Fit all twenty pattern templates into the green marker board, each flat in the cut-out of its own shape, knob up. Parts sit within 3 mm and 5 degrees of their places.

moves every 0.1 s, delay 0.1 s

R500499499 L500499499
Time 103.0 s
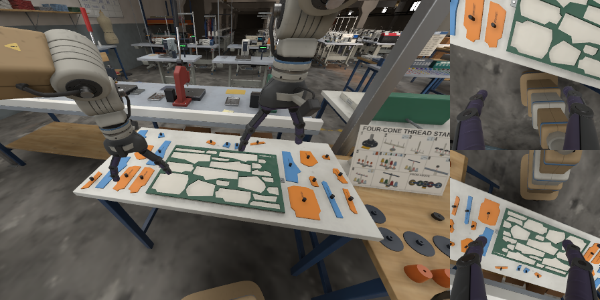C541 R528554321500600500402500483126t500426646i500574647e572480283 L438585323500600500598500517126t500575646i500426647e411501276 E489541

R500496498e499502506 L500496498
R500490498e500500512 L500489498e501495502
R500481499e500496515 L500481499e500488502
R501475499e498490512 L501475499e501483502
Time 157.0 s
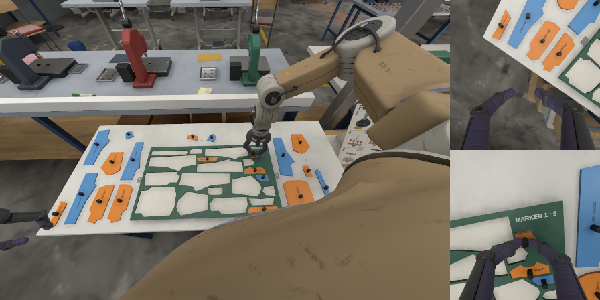C556 R533639341501600502598499481008t500488646i500512646e574535337 L382603259500600500578500562033t500525646i500475647e367513212 E472556

hold
R502499500
hold
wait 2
R501499499500498501500
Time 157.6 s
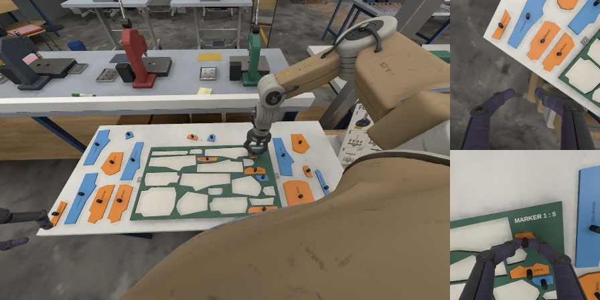C556 R533639341501600502598499481008t500488646i500512646e574535337 L382603259500600500578500562033t500525646i500475647e367513212 E472556

R501499499500497501500
R501500499e503507499
R501502500e503509499
R502503500
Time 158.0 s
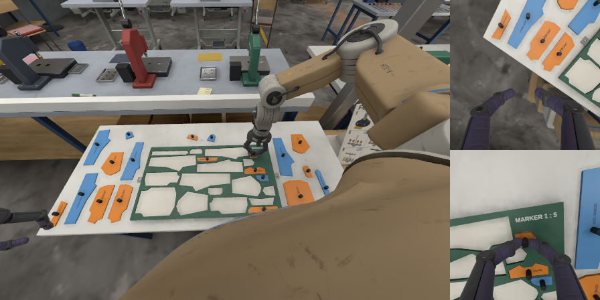C556 R533640341500600501599500483008t500488646i500512646e576537336 L382603259500600500578500562033t500525646i500475647e367513212 E472556

R501503499
R500503499
R500504499
hold
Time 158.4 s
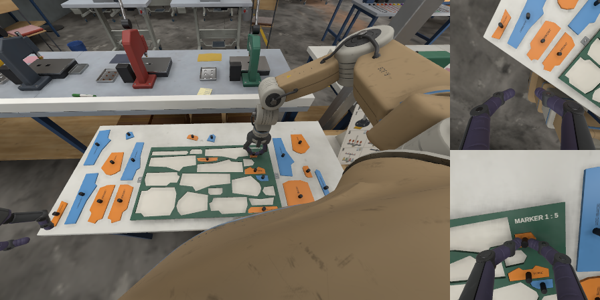C556 R533642341500600501599500483008t500488646i500512646e576539336 L382603259500600500578500562033t500525646i500475647e367513212 E472556

hold
Rt500508497i500489496
R502499499t500503499i500496499
R501497499t500499500i500501500
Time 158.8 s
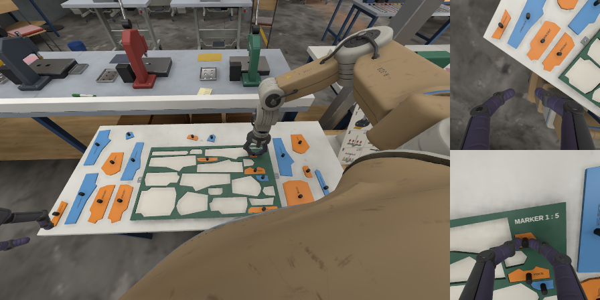C556 R533642341500600501599500483008t500488646i500512646e576539336 L382603259500600500578500562033t500525646i500475647e367513212 E472556

R501495499t500497500i500503500
R501488499t500495500i500505500
R502481500t500487500i500513500
R510475502499501500500t500489500i500510500
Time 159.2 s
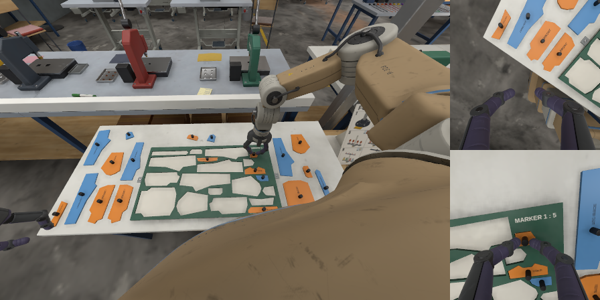C556 R534638341500600502599500483020t500481646i500518646e577536336 L382603259500600500578500562033t500525646i500475647e367513212 E472556

R520474505499503500500t500493500
R538483511500506500500
R552494515500508500500
R561498518499509500500
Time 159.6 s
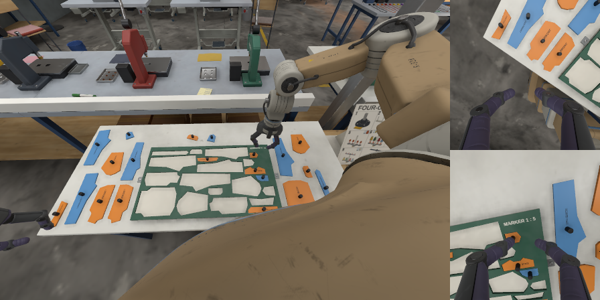C556 R548631346500600501597500476034t500474646i500525646e592532331 L382603259500600500578500562033t500525646i500475647e368513212 E472556

R561499518499509500500
R560499518500509500500
R560499517500509500500
R558499517500508499500
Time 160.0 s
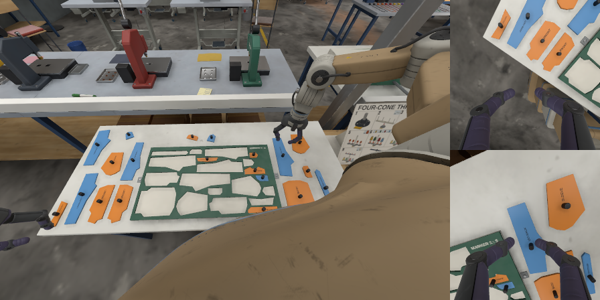C556 R573631353499600500593501463034t500474646i500525646e607533321 L382603259500600500578500562033t500525646i500475647e367513212 E472556

R556500516500508499500
R544505512500507499500
R530511508500505499500
R515514504
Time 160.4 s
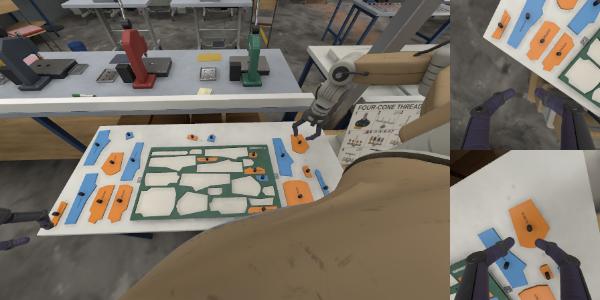C556 R591634359499600499589500454034t500474646i500525646e611535318 L382603259500600500578500562033t500525646i500475647e367513212 E472556

R504512500
R500507499
R499501499501500500500
hold
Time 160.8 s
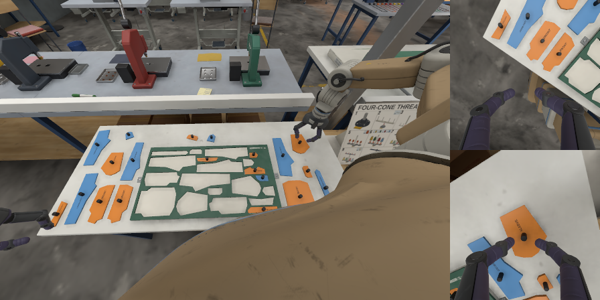C556 R593638359500600499589500454034t500474646i500525646e610536318 L382603259500600500578500562033t500525646i500475647e367513212 E472556

hold
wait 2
R499498499
R498498499
hold
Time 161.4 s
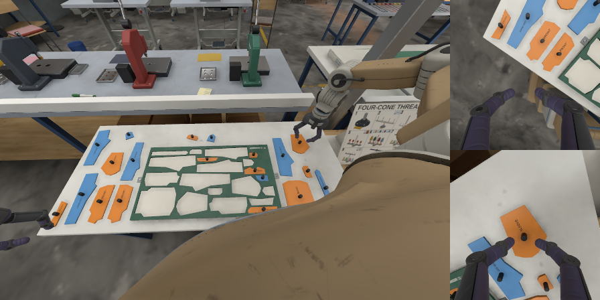C556 R593637359500600499589500454034t500474646i500525646e610536318 L382603259500600500578500562033t500525646i500475647e367513212 E472556

hold
hold
R499504498t500505500i500496500
R498510497501500500500
R498513497t500505500i500496500
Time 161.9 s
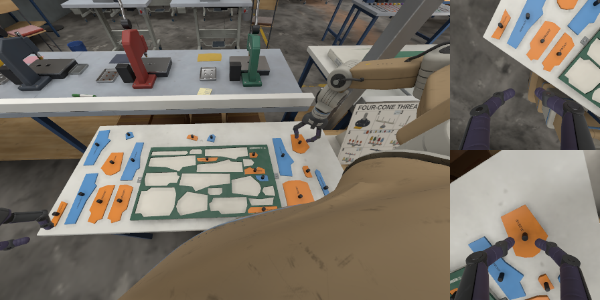C556 R592639359500600499589500454031t500476646i500523646e610537319 L382603259500600500578500562033t500525646i500475647e367513212 E472556

R499511498t500505500i500496500
R500507499t500505500i500496500
R500503499t500505500i500496500
Rt500505500i500496500
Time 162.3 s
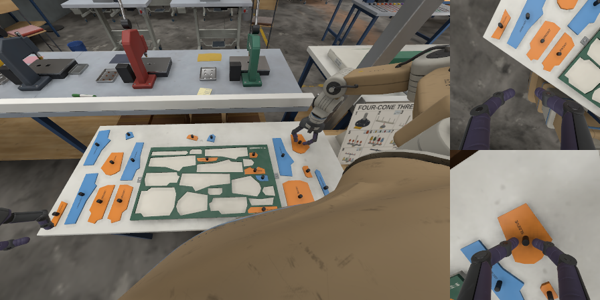C556 R592644359500600500589500454020t500483646i500519646e609539320 L382603259500600500578500562033t500525646i500475647e367513212 E472556

Rt500505500i500496500
Rt500505500i500496500
R500499499t500505500i500496500
Rt500501500i500499500
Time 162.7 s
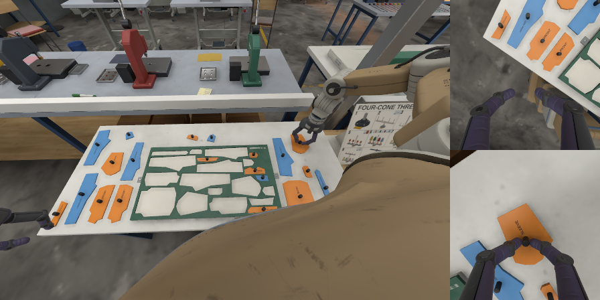C556 R592644359499600500589501454010t500488647i500515647e609539320 L382603259500600500578500562033t500525646i500475647e367513212 E472556

Rt500504498i500494498
Rt500508496i500487495
Rt500511495i500484493
hold
Rt500509496i500487494
Rt500506498i500492497
Rt500505499i500493498
R501499499
hold
Rt500506497i500491496
Rt500507497i500489496
R500495498t500508496i500487494
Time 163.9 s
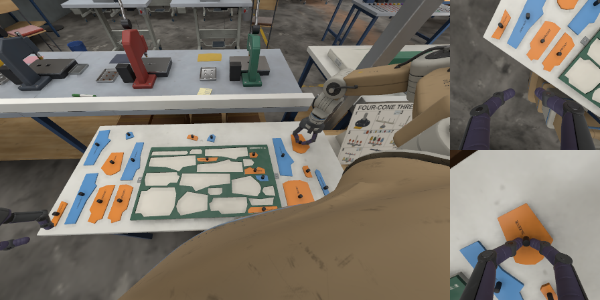C556 R592644359500600500589501454008t500489646i500514646e609539320 L382603259500600500578500562033t500525646i500475647e367513212 E472556

R500486498500500499500t500509496i500485494
R498475498500499499500i500487495
R494466496500497500500t500505498i500492497
R483470486500490500500t500506498i500491497
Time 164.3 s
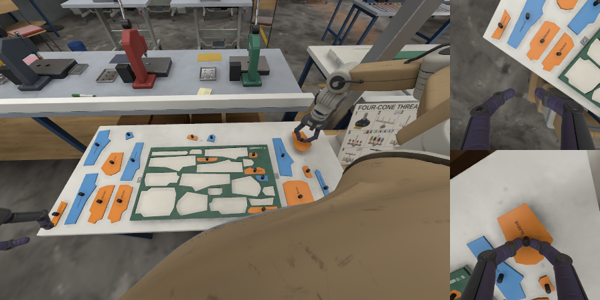C556 R591635358500600501590500456008t500489646i500514646e612536317 L382603259500600500578500562033t500525646i500475647e367513212 E472556

R465481471500478500500t500507497i500489496
R451492460499469500500t500508496i500487495
R447497457499466500500t500510496i500485494
R447499456499466500500t500510495i500484493e481496519
